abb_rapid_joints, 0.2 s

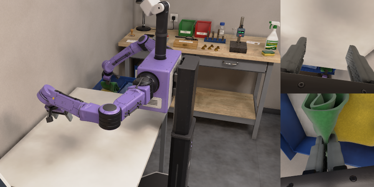R joints 96 51 46 74 -92 -63 52, 584 -500 127, 21 -43 -88, 0 90 -44, 9. L joints 87 85 96 100 -30 -101 -43, 457 366 337, 1 -50 -86, 100 2 0, 71. Torso joints 744. Base. Camera -303 1505 1159, 26 -85 -46, -95 -30 2
T_ROB_R: MoveAbsJ [95.8,51.0,45.6,74.1,-91.6,-62.9,51.7], vmax, fine, tool0;
T_ROB_R: g_MoveTo 8.9;
T_ROB_L: MoveAbsJ [86.6,84.8,95.8,100.5,-29.7,-101.0,-43.0], vmax, fine, tool0;
T_ROB_L: g_MoveTo 70.8;
Set_torso [744.2];
Set_base [0.0,0.0,0.0];

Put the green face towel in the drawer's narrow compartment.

T_ROB_R: MoveAbsJ [93.0,48.0,46.1,74.0,-93.1,-62.8,56.1], vmax, fine, tool0;
T_ROB_R: g_MoveTo 1.0;
T_ROB_L: MoveAbsJ [86.5,84.8,95.7,100.5,-29.8,-100.8,-43.2], vmax, fine, tool0;
Set_torso [745.5];
Set_base [-0.1,0.0,0.0];
